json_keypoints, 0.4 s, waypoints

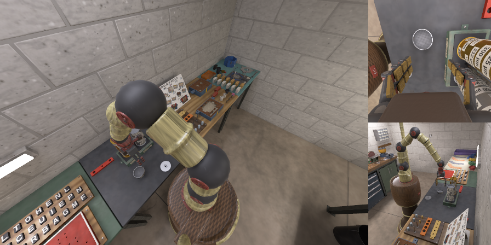R 478 87 163, -1 -1 -100, 100 0 -1, 96. Base. Camera 25 135 961, 40 -48 -79, -77 -64 0
{"arm": {"points": [479.0, 87.4, 283.0, 420.2, 86.9, 163.5, 535.8, 86.7, 162.4]}, "base": [0.0, 0.0, 0.000]}

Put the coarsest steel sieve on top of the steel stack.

{"arm": {"points": [451.2, 138.1, 183.8, 392.5, 138.3, 64.2, 508.1, 138.3, 63.3]}, "base": [-0.1, 0.0, 0.000]}
